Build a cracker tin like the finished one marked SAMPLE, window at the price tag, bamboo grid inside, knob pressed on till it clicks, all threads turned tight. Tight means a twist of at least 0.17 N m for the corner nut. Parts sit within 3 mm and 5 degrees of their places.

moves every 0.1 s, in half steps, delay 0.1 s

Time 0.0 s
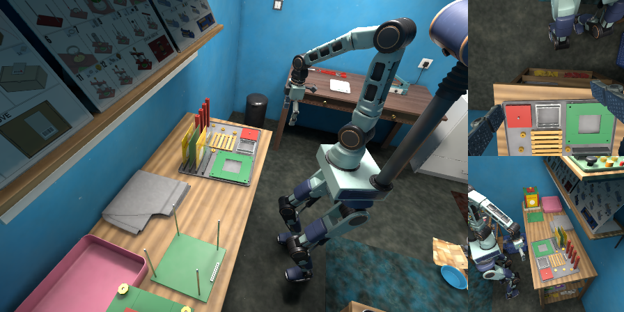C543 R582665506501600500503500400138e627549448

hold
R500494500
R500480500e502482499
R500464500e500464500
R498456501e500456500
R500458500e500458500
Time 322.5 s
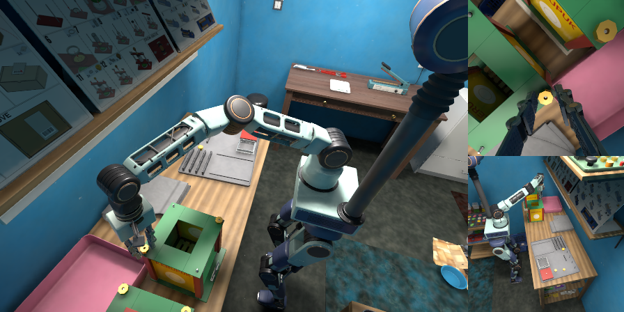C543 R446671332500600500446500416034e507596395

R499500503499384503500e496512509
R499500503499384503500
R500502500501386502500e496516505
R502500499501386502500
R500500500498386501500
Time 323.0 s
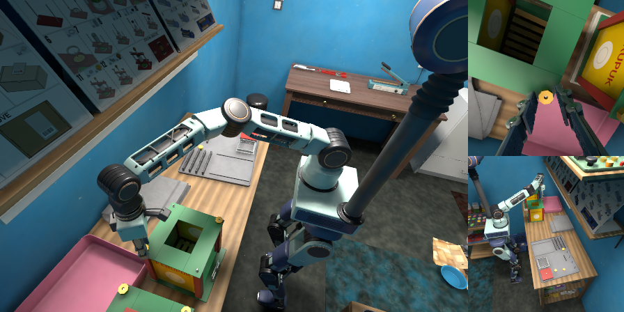C543 R446671332500600500549500413034e505599397

R500500500498384501500e496514505
R500502500499384503500
R500500500499386503500e495514503
R500498500499386503500
R498500501499386503500e496514502
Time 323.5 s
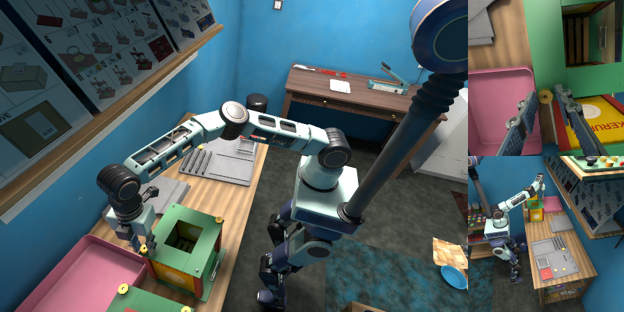C543 R446671332500600500600500504034e504603398

R500500500499384503500
R500500500499384503500
R500500500499384503500e496512502
R500502500499384503500
R500502500499386503500e496512502
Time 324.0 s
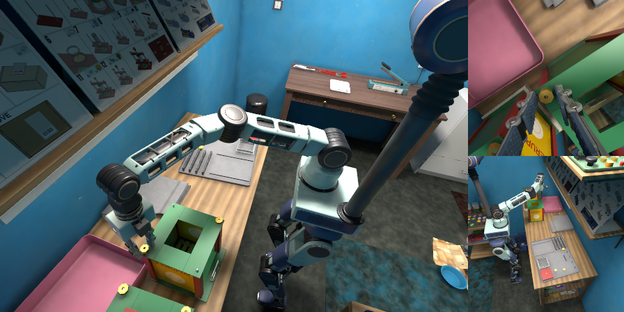C543 R446671332501600500542500591034e504606398

R500500500500386504500
R500500500499384503500e498510501
R500500500501400502476
R500500500500480500500
R500498500500568500500e499498503
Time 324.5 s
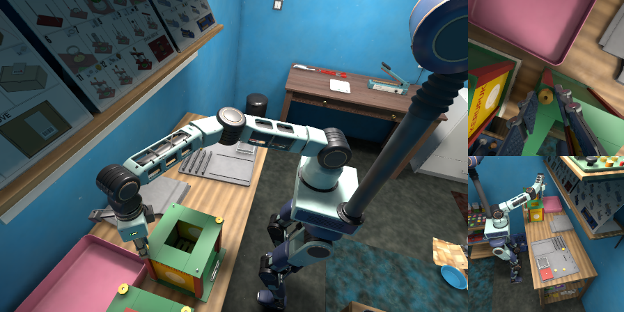C543 R446671332500600500466500594024e503607398

R500498500499608498500
R500498500501616497500
R500498500501616497500e503490496
R500498500501616497500
R500498500501614497500
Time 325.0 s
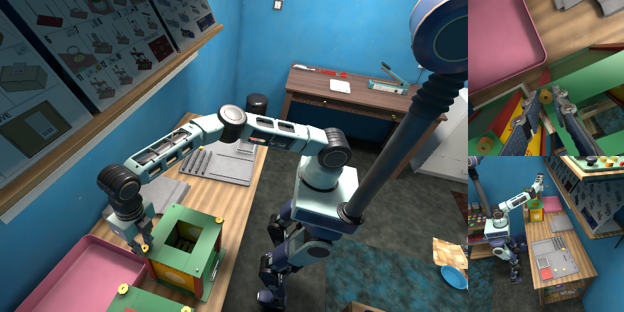C543 R446671332500600500565500576022e504605399

R500498500501616497500e500494496
R500498500501616497500
R500498500501614497500
R499498498500616496500e503490489
R499498498500616496500
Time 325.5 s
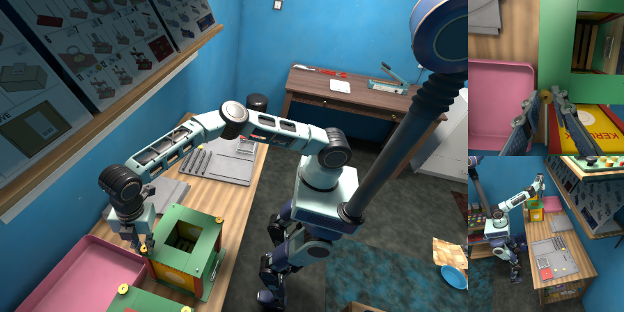C543 R446671332499600500597501477022e505602398

R499498498500614496500e502492492
R499498498500614496500
R499498498500616496500e505488493
R499498498499616498500e503490496
R499498498499614498500
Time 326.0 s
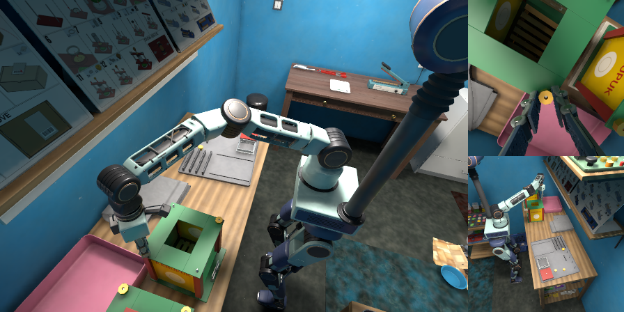C543 R446671332500600500524500403022e506599396

R499498498499616498500
R499498498499616498500e504488495
R499498498501616497500
R499498498500616496500
R501498497499616498500e503486494
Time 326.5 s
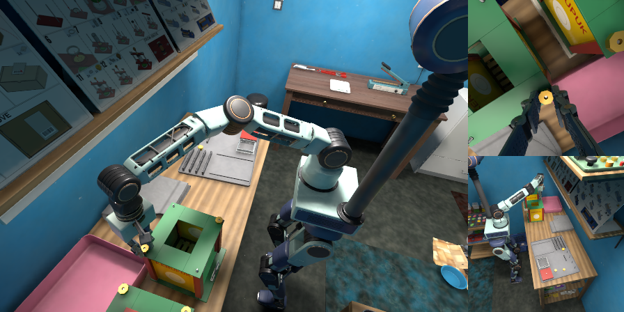C543 R446672333500600500426500433022e507595395

R501498497501616497500
R501498497501616497500
R501498497501616497500e506488490
R501498497501600497511
R501498497499520498500
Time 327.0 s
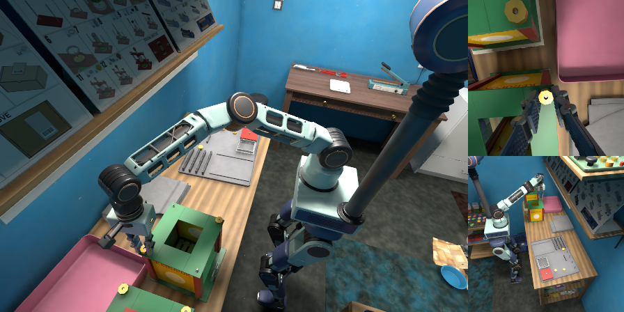C543 R446671332500600500405500531025e509591393

R500500500500432500500
R499502503501392502500e491520509
R500502500499386503500
R501500502499384503500
R501500502501384502500e492516507
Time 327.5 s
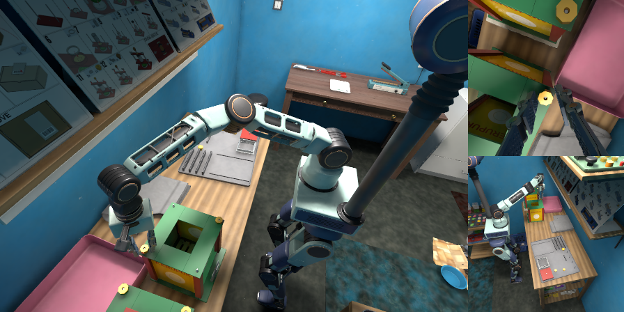C543 R446671332500600500415500447033e507594395

R500500500501384502500
R498502501498386501500
R500500500498384501500e494518506
R500498500499386503500
R500500500501386502500e497514504
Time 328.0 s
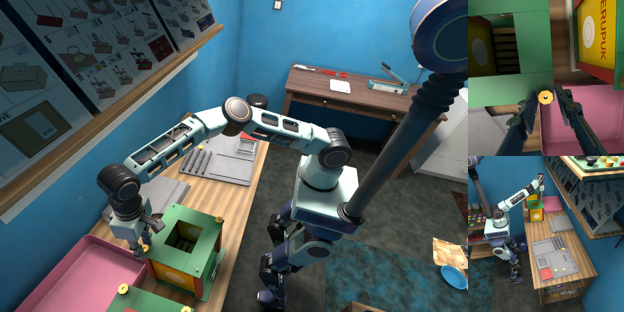C543 R446671332500600500508500400033e506598396

R500500500501384502500
R500502500499386503500e494516506
R502500499499384503500
R500500500499384503500
R500500500499386503500e495514503
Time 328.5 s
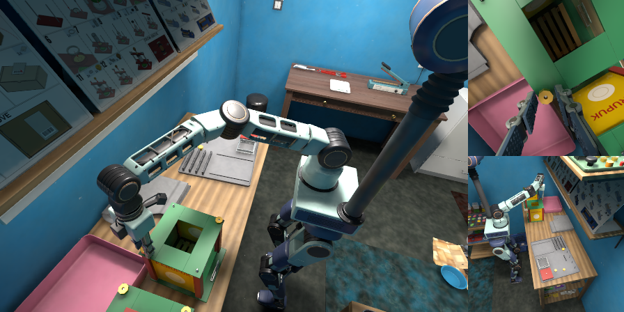C543 R446671332500600500592500462033e505601397

R500500500499386503500
R499502503501384502500
R498500501501386502500e499510498
R500500500499386503500
R500500500499386503500e496514505
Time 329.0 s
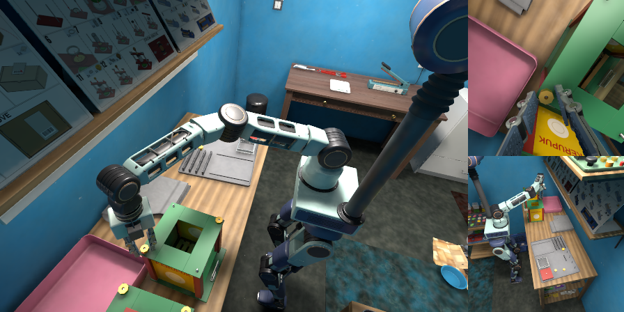C543 R446671332500600500577500564033e504604398

R500500500499384503500
R502502499499384503500
R500500500499384503500e496512502
R500498500499384503500
R500502500501392502500
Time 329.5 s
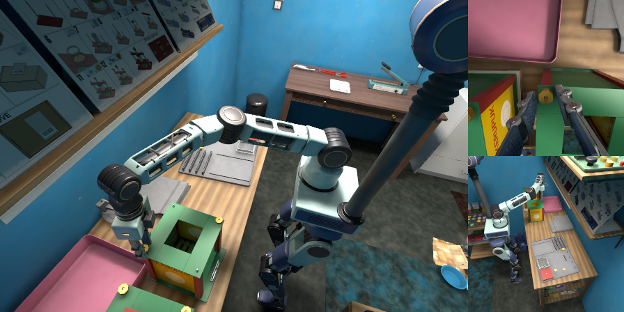C543 R446671332500600500479500598033e503607399

R500500500500432500500
R500498500500476500500
R500500500
hold
R500500500500508500476
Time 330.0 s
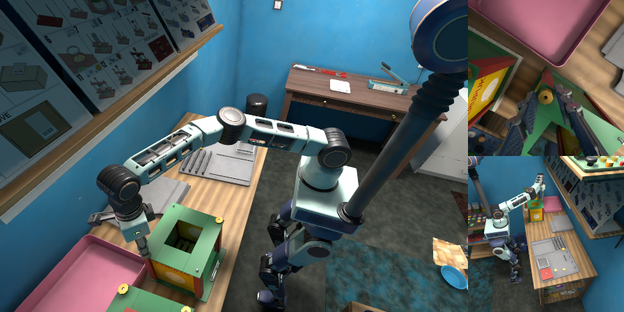C543 R446671332500600500451500587033e503607399

R500500500500550500500e498504501
R500498500499592498500
R500498500501612497500
R500498500501616497500e503490496
R500498500501616497500
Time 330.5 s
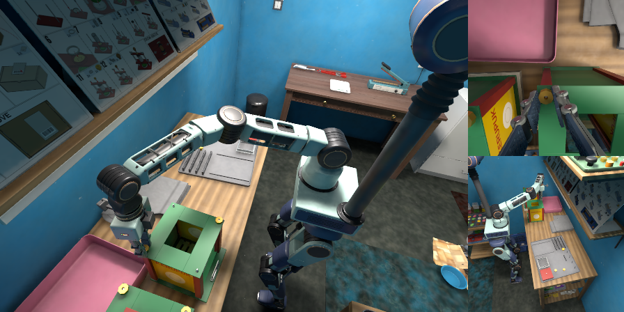C543 R446671332500600500528500596023e503606398

R500498500501616497500e502494499
R500498500502614499500
R500498500502614499500
R500498500501616497500e503488494
R500498500501616497500
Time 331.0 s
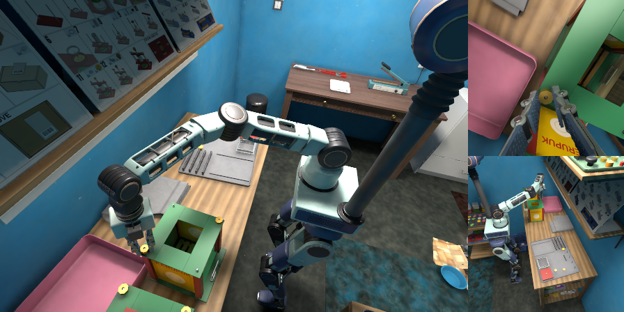C543 R446672332499600500598501520022e504603398

R500498500501616497500e502494495
R500498500501616497500
R500498500500616496500
R500498500498616496500e501494497
R500498500499616498500
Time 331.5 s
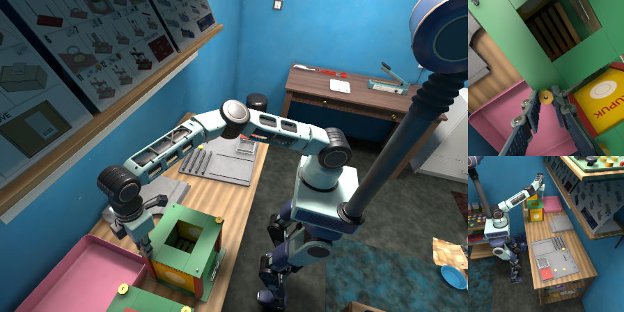C543 R446672332500600501563501422022e505600397

R500498500499616498500
R501498497498616496500e503488494
R501498497498614496500
R501498497499616498500e503488494
R501498497501614497500
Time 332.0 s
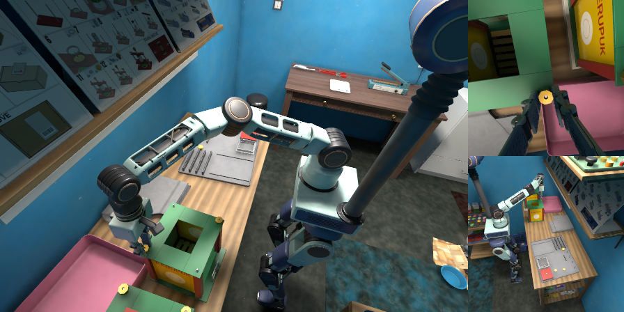C543 R446672332500600500460500408022e506597396

R501498497501616497500
R501498497499616498500e504486495
R501498497499614498500
R501498497501614497500
R500498496501614497500e508488489
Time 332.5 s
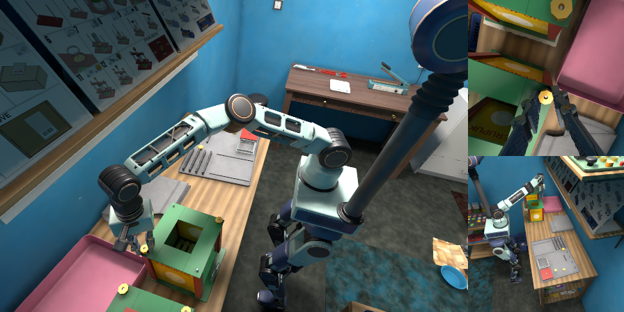C543 R446672333500600500400500493022e508592393

R500498496499600498511
R501498497499520498500
R501498497500432500500e494514506
R499502503501392502500
R499502503499386503500
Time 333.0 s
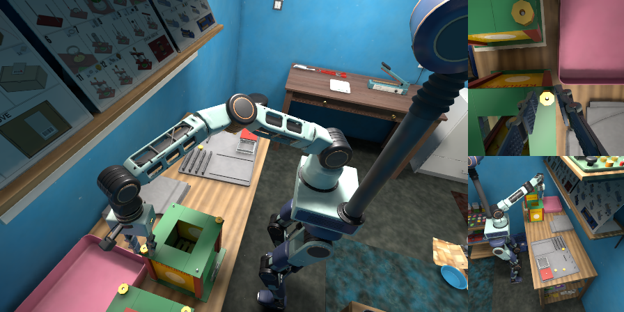C543 R446671332500600500401500488033e508593393

R501500502498384501500e492516511
R500500500500384500500
R498500501499384503500
R502500499499386503500e493516508
R501500502499386503500
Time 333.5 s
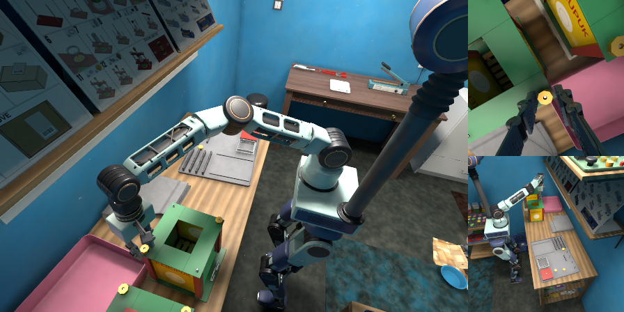C543 R446671332500600500465500406033e506597396

R498502501499384503500
R500500500501386502500e495518503
R502500499501386502500
R500502500499384503500
R500500500499384503500e496512505
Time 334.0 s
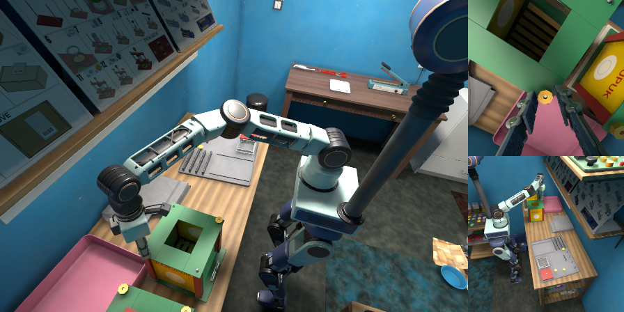C543 R446672332500600500568500426033e505600397

R500498500501386502500
R498500501501386502500
R500500500499386503500e496514505
R501500502499386503500
R500502500499384503500
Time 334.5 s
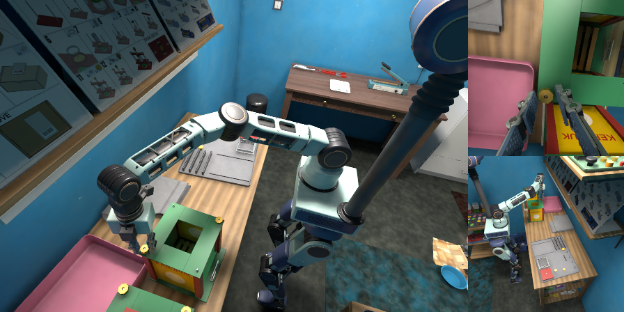C543 R446672332500600500597500525033e504604398

R500500500499384503500e496510500
R500500500501386502500
R498500501501386502500e497512499
R499500498499384503500
R500500500499384503500e497510504
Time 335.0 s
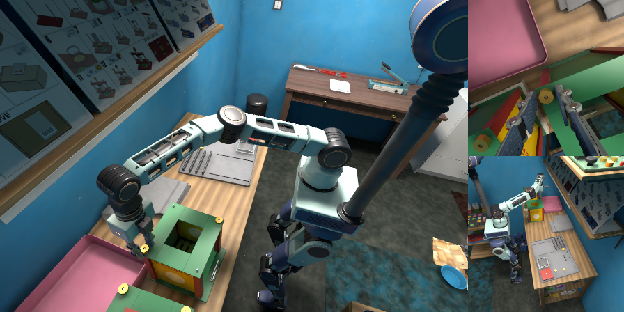C543 R445671332500600500522500598033e503606398

R501500502499386503500
R500500500498400501476
R500500500500482500500e499504498
R502500499502568499500
R500500500501608497500e502494499
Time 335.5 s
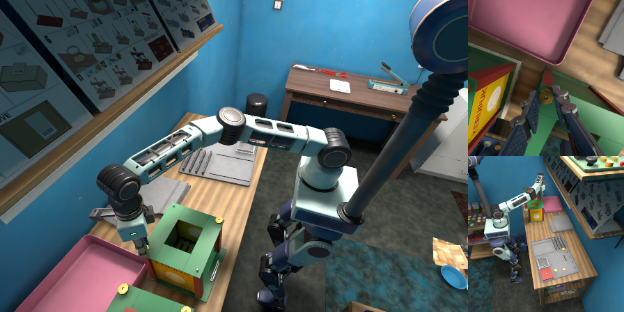C543 R446671332500600500485500599023e503607399

R500500500501616497500
R500500500501616497500e502492499
R500500500501616497500
R500500500501616497500e501494497
R500500500501614497500
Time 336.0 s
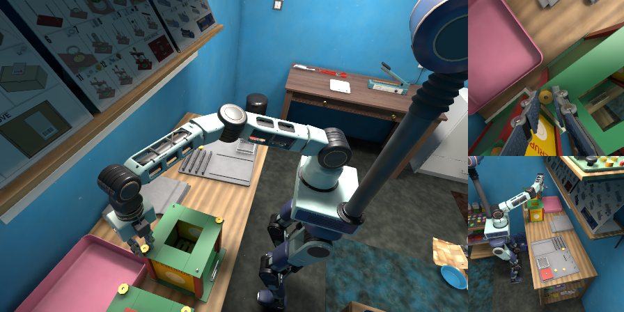C543 R446672332499600500581501559022e504605399

R500500500501614497500
R499500498501616497500e502492492
R499500498502616495500
R499500498500614496500
R500500500501614497500e503492496
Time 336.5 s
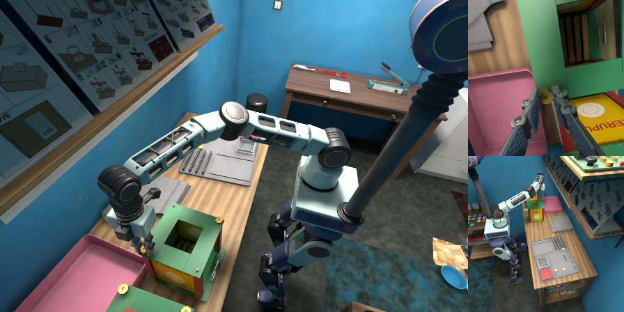C543 R446672332500600500590500456022e505601397

R500500500501616497500
R499500498499614498500
R499500498499616498500e503490496
R499500498498616496500
R499500498498614496500
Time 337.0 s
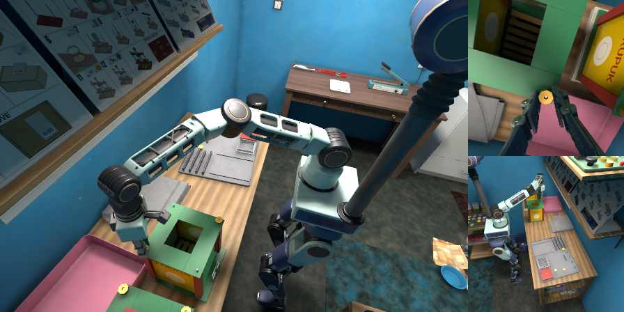C543 R446672332500600500503500400022e506599396

R501500497499616498500e504486495
R501500497501610497500
R500500500500484500500
hold
hold
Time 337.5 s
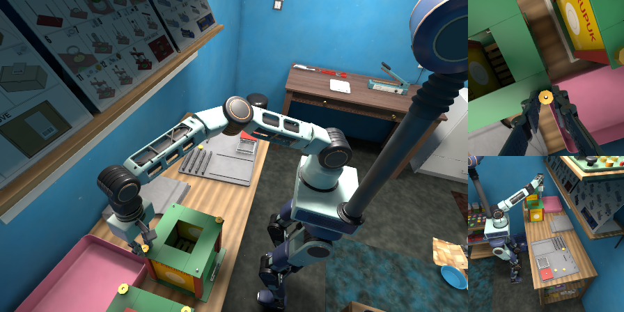C543 R446672332500600500466500406022e506597395

hold
hold
R500500500500504500500
R500500500500510500500
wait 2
R500500500500504500515
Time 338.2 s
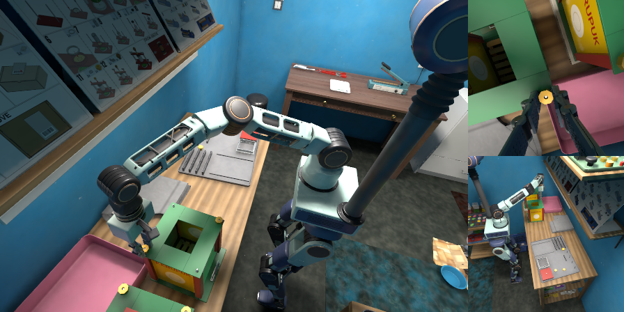C543 R446672332500600501463500407022e506596395

hold
hold
hold
hold
hold
R500476500
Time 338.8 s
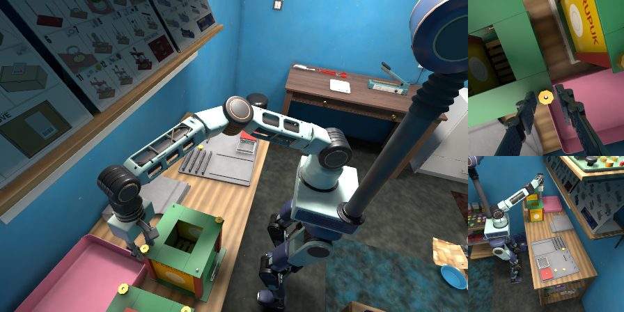C543 R446672332500600500462500408037e506596395

R502458504500498500500
R507466521500496500500e505484527
R513488550500494500500
R520496587500488500500
R530494615500484500500e526464616
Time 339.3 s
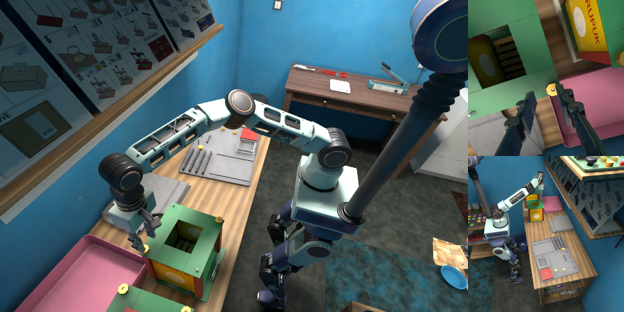C543 R448666340499600501465500406037e509590407

R535492631500482500500e537466623
R533494632500482500500e544470615
R535498631502482499500e551476607
R536500633502480499500e555482602
R532506631502476499500e556492595
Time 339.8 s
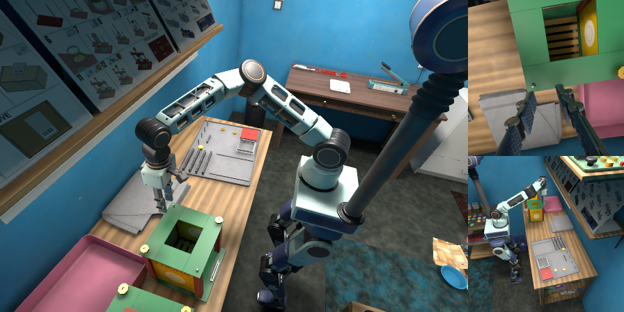C543 R457665376499600501482501402037e522582439

R530514631502472499500e557500589
R532524631504468498500e559508584
R531530629504464500500e561512579
R528534628504462500500e561518574
R529536630504460500500e562524569
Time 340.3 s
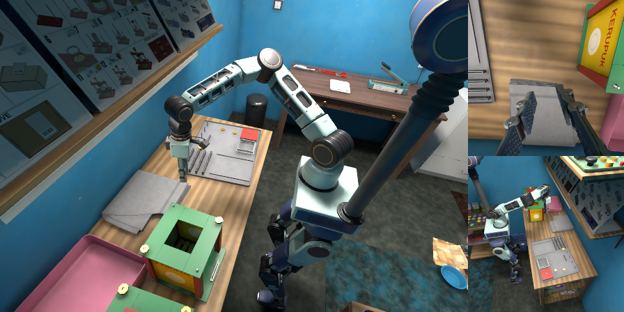C543 R466670411498600502512503401037e539584462

R531538629504460498500e561526563
R531538629504460498500e563528557
R531538629504460500500e563530553
R531540629504458500500e562532548
R529538630504458500500e559532541
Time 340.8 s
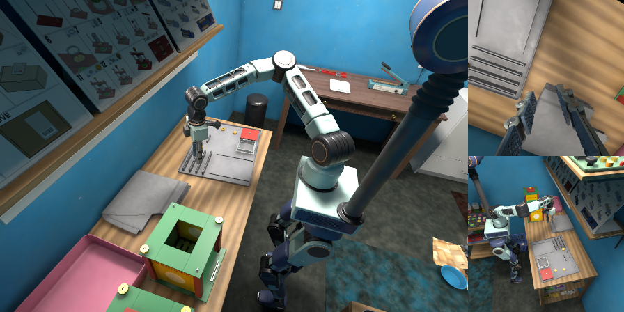C543 R475681446498600504548504412037e557592478

R528538628506458499500e555532534
R530538627506458499500e553534531
R530536627506456499500e548534526
R529538630506452499500e545538524
R528538628506452499500e538540520
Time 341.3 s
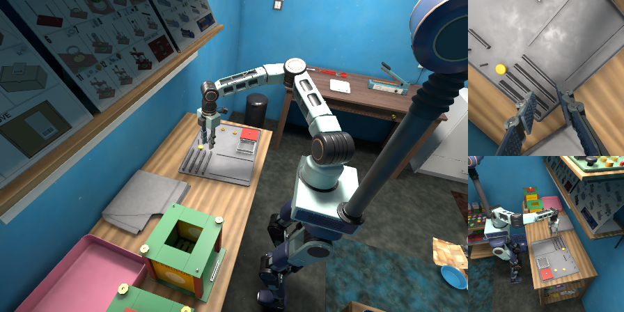C543 R484691482498600506579505439037e571603486

R528538628506450499500e529538516
R527538631506448499500e523538513
R529538630508448498500e517542511
R528538628508448498500e509542509
R528536628508448498500e499546507
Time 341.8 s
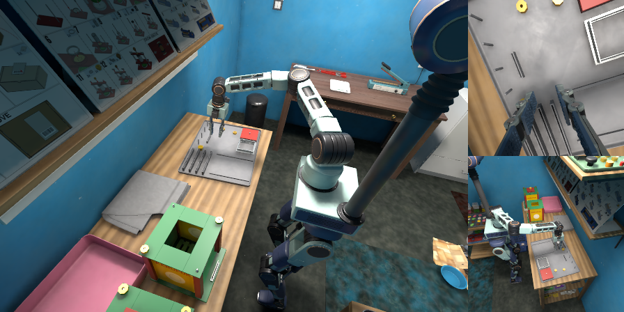C543 R492702517497600508598504483037e577615490

R528538628507448496500e489546501
R527538622507450496500e478548498
R524534612508454498500
R518524584508466498500
R507514551506478499500
